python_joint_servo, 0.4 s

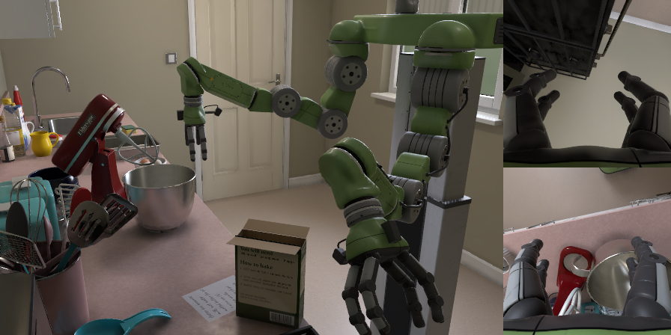R joints 15 16 88 12 109 155 17, 551 -345 213, -3 -7 -100, 17 98 -7, 126, tips 18 -74 147, 18 74 147, -18 74 147, -18 -74 147. L joints 29 25 31 69 106 114 110, 543 618 212, 9 71 -69, -98 -7 -19, 91, tips 18 54 147, 18 -53 146, -18 -53 146, -18 54 147. Torso joints 780. Camera 948 1015 619, -38 -87 -32, -91 40 0
right.servo_j([0.268, 0.277, 1.527, 0.206, 1.904, 2.708, 0.288])
right.gripper.move(0.126)
right.move_thumb(0.018, -0.074, 0.147)
right.move_index(0.018, 0.074, 0.147)
right.move_middle(-0.018, 0.074, 0.147)
right.move_ring(-0.018, -0.074, 0.147)
left.servo_j([0.502, 0.442, 0.538, 1.208, 1.856, 1.997, 1.912])
left.gripper.move(0.091)
left.move_thumb(0.018, 0.054, 0.147)
left.move_index(0.018, -0.053, 0.146)
left.move_middle(-0.018, -0.053, 0.146)
left.move_ring(-0.018, 0.054, 0.147)
torso.move(0.780)

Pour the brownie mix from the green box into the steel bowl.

right.servo_j([0.270, 0.274, 1.539, 0.191, 1.897, 2.711, 0.275])
left.servo_j([0.471, 0.184, 0.526, 1.431, 1.973, 1.529, 1.666])
left.move_thumb(0.018, 0.054, 0.146)
left.move_index(0.018, -0.054, 0.147)
left.move_middle(-0.018, -0.054, 0.147)
